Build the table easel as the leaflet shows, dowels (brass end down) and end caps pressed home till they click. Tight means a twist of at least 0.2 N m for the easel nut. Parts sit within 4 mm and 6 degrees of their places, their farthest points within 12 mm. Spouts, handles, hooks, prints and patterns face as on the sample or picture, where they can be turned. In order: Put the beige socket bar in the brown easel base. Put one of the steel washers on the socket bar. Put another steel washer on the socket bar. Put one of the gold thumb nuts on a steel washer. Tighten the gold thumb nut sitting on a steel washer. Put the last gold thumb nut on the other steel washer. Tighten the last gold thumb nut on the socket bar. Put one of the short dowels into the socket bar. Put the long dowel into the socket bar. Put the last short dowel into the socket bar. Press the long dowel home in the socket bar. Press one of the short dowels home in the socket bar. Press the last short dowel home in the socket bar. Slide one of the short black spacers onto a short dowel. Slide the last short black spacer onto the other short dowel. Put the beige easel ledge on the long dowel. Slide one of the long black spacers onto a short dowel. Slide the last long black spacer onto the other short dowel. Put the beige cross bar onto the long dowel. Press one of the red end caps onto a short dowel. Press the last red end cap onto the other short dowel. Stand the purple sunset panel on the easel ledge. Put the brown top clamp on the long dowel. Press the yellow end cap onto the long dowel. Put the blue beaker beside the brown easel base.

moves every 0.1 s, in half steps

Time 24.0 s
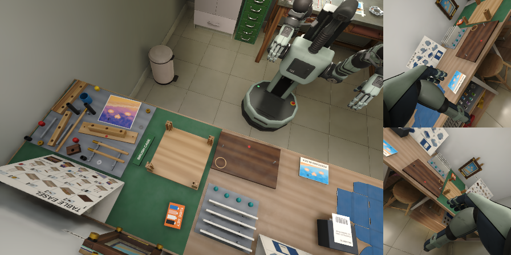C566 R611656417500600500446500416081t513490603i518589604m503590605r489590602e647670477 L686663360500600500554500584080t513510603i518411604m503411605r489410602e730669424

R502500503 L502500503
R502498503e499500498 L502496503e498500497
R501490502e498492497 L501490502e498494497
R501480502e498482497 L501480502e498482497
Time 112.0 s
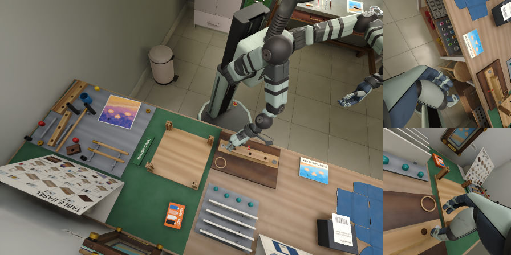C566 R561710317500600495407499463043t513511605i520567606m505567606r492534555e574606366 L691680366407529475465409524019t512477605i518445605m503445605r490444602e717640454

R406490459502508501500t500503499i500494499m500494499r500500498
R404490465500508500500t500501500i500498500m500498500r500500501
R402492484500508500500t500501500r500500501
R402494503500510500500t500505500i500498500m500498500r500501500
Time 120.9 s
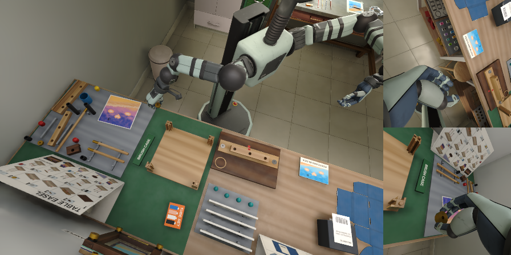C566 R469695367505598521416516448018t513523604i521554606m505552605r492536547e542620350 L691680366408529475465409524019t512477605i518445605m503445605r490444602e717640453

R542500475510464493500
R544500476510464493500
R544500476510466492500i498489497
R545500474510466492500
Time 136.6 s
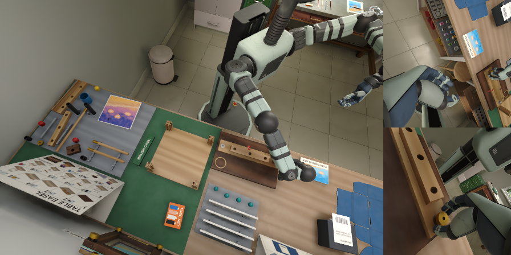C566 R620729306500600499487501599033t513517605i520562606m505562605r492534555e584663330 L691680366407529475465409524019t512477605i518445605m504445605r490444602e717640454

Rt500506500i500494500m500493500
Rm500490500
Rt500505500i500494500m500495500
Rt500500499i500495500m500496500
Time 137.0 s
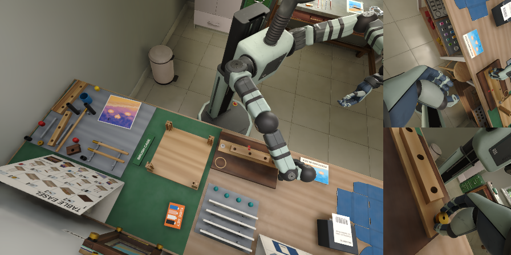C566 R620729306500600499487501599022t513521605i520556606m505555605r492534555e584663330 L691680366407529475465409524019t512477605i518445605m504445605r490444602e717640454

Rt500505498i499498499m500500499
Rt501510497i499497498m500497498r500500498
Ri499498499
R498498504499512502500i500497499r500500497
R498498504499532502500
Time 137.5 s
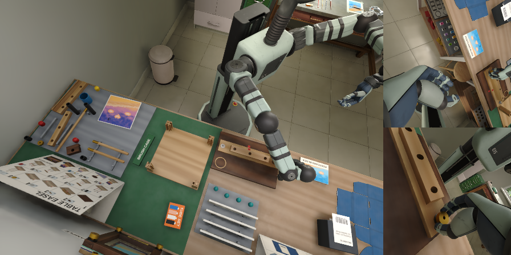C566 R620729306500600499490501600021t512522604i520555605m505555604r492534553e583663330 L691680366407529475465409524019t512477605i518445605m503445605r490444602e717640454

R498498504500558500500r500500498
R500498504501584498500r500500498
R502498505501598498500e492428514
R502496505500604500500r500500498
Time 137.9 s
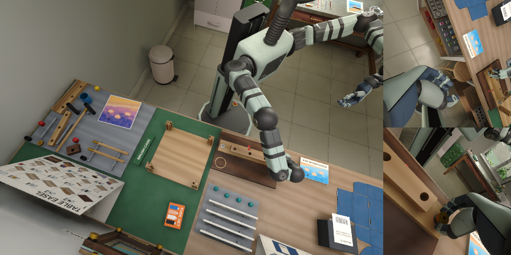C566 R620729306499600500543500590021t512521604i520554605m505555604r492534551e580653330 L691680366407529475465409524019t512477605i518445605m503445605r490444602e717640454

R501496503498608499500
R500498500498608499500r500500498
R500498500498598499500t501505499i499499500m500498500r500500499
R500498500498576499500t500501500i500499500m500499500r500500501
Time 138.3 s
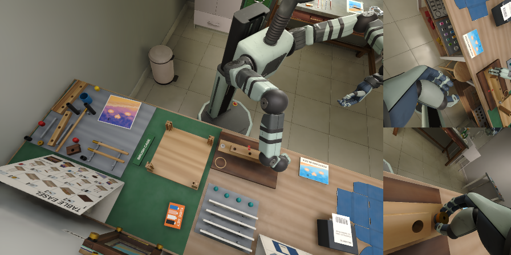C566 R620729306499600500594501535021t512522604i520554605m505555605r492534549e581635338 L691680366407529475465409524019t512477605i518445605m503445605r490444602e717640454

R500498500498540499500t500499500i500501500m500501500
R500498500498492499500t500499500
R500500500500450500500t500499500i500501500
R499500502500416500500t500499500i500502500m500501500
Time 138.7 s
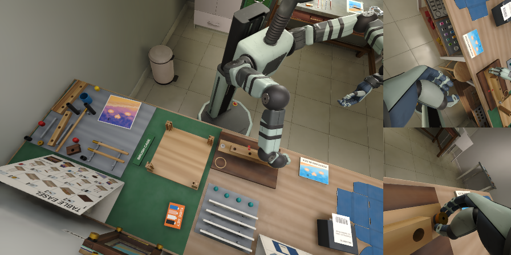C566 R620729306500600499594501534024t512520604i520555605m505556605r492534550e581634338 L691680366407529475465409524019t512477605i518445605m504445605r490444602e717640454

R498500504500400500500t500496500i500504500m500504500
R499500506502392501500
R498500505502392501500t500504500i500497500m500497500r500500505e489606462
R495498502500394500500m500496500
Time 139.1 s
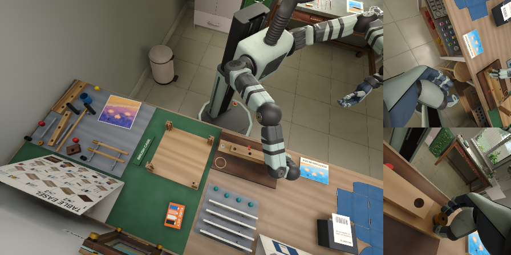C566 R621729306499600500553500585030t512517604i520559605m505559605r492534551e581653331 L691680366408529475465409524019t512477605i518445605m504445605r490444602e717640454

R494496499498404499500t500501500
R493498501500424500500i499496500m500496500
R496498505499460502500t501504500i499498500m500499500
R497498503499506502500t501510498i499496499m500497499r500500498
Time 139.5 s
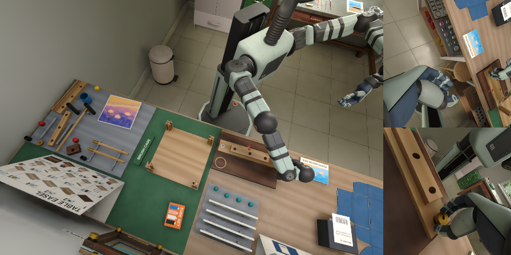C566 R620729306500600500493501600023t512519604i520555606m505554605r492534555e583663329 L691680366407529475465409524019t512477605i518445605m503445605r490444602e717640454

R497498501500548500500t501514497i499495498m500497498
R497500503500580500500t501508498i499496499m500498499r500500497
R500498504500598500500i499496499m500497499e492420514
R500498504500604500500t503508498i499495499r500500498
